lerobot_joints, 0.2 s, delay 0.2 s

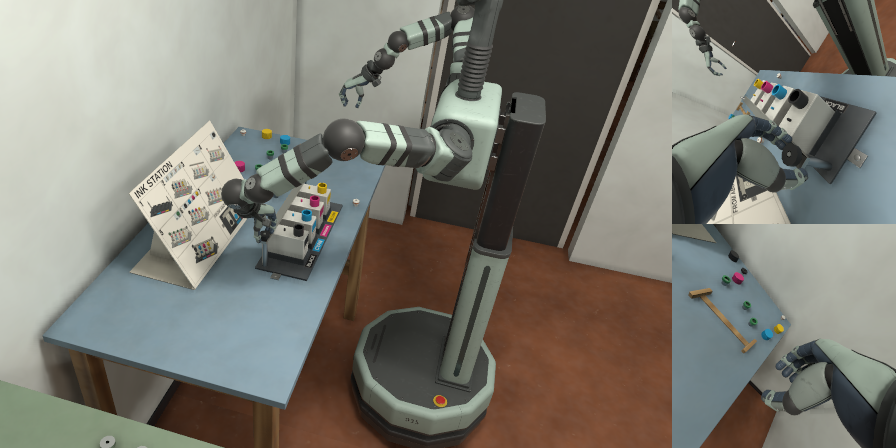R joints 170 62 4 125 40 8 -46, 450 -356 1012, 0 -1 -100, 100 0 0, 30, tips 12 18 104, 18 60 105, 3 61 105, -11 61 102. L joints 119 38 1 69 -24 -69 -111, 491 361 936, 0 0 -100, 20 98 0, 38, tips 13 -14 104, 20 -65 106, 5 -65 105, -8 -34 55. Torso joints 758. Base. Camera 38 1474 1864, 18 -78 -59, -96 -28 7
{"right_j1.pos": 169.6, "right_j2.pos": 61.6, "right_j3.pos": 3.5, "right_j4.pos": 124.9, "right_j5.pos": 40.2, "right_j6.pos": 8.0, "right_j7.pos": -45.7, "right_grip.pos": 38, "right_thumb_x.pos": 12.5, "right_thumb_y.pos": 17.5, "right_thumb_z.pos": 104.3, "right_index_x.pos": 18.0, "right_index_y.pos": 60.5, "right_index_z.pos": 105.1, "right_middle_x.pos": 3.1, "right_middle_y.pos": 60.7, "right_middle_z.pos": 105.1, "right_ring_x.pos": -10.7, "right_ring_y.pos": 61.1, "right_ring_z.pos": 102.1, "left_j1.pos": 119.3, "left_j2.pos": 38.5, "left_j3.pos": 0.9, "left_j4.pos": 68.5, "left_j5.pos": -23.7, "left_j6.pos": -69.3, "left_j7.pos": -110.9, "left_grip.pos": 47, "left_thumb_x.pos": 12.6, "left_thumb_y.pos": -14.2, "left_thumb_z.pos": 104.4, "left_index_x.pos": 20.0, "left_index_y.pos": -64.7, "left_index_z.pos": 105.6, "left_middle_x.pos": 5.5, "left_middle_y.pos": -64.9, "left_middle_z.pos": 105.3, "left_ring_x.pos": -8.3, "left_ring_y.pos": -34.0, "left_ring_z.pos": 55.2, "t1.pos": 757.6, "forward.pos": 0.0, "left.pos": 0.0, "turn_left.pos": 0.0}

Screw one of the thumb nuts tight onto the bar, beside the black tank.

{"right_j1.pos": 169.4, "right_j2.pos": 61.5, "right_j3.pos": 3.7, "right_j4.pos": 124.8, "right_j5.pos": 40.2, "right_j6.pos": 8.0, "right_j7.pos": -45.6, "right_grip.pos": 38, "right_thumb_x.pos": 12.6, "right_thumb_y.pos": 17.0, "right_thumb_z.pos": 104.2, "right_index_x.pos": 18.0, "right_index_y.pos": 59.8, "right_index_z.pos": 105.1, "right_middle_x.pos": 3.1, "right_middle_y.pos": 60.1, "right_middle_z.pos": 105.0, "right_ring_x.pos": -10.7, "right_ring_y.pos": 61.1, "right_ring_z.pos": 102.1, "left_j1.pos": 138.8, "left_j2.pos": 48.2, "left_j3.pos": -4.6, "left_j4.pos": 96.3, "left_j5.pos": -7.4, "left_j6.pos": -27.8, "left_j7.pos": -85.3, "left_grip.pos": 47, "left_thumb_x.pos": 12.7, "left_thumb_y.pos": -14.1, "left_thumb_z.pos": 104.5, "left_index_x.pos": 20.0, "left_index_y.pos": -65.3, "left_index_z.pos": 105.6, "left_middle_x.pos": 5.5, "left_middle_y.pos": -65.1, "left_middle_z.pos": 105.2, "left_ring_x.pos": -8.3, "left_ring_y.pos": -34.0, "left_ring_z.pos": 54.9, "t1.pos": 757.3, "forward.pos": 0.0, "left.pos": 0.0, "turn_left.pos": 0.0}
